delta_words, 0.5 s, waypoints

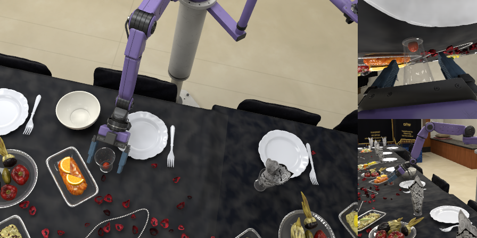R -99 1121 429, -24 57 -78, 96 0 -29, 94. Camera 1919, 11 87 48, 99 -13 0

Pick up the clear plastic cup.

R up 1 close 40
